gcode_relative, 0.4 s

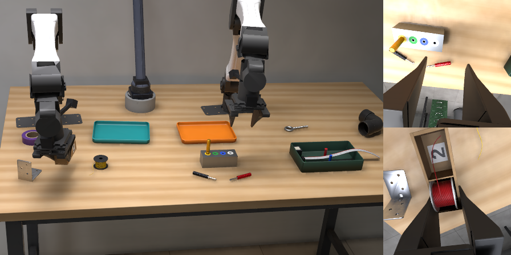R 404 -291 69, -2 11 -99, 36 93 10, 32. L 389 207 125, 7 -2 -100, 16 99 -1, 56. Camera 1869 -407 933, -84 27 -46, 27 96 7

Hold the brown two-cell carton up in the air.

T1 G91 G1 X-30.0 Y-16.9 Z37.7 A6.5 B-5.7 C11.0 S30.5
T2 G91 G1 X-7.1 Y-92.9 Z0.1 A-2.8 B-6.3 C-10.7 S56.0
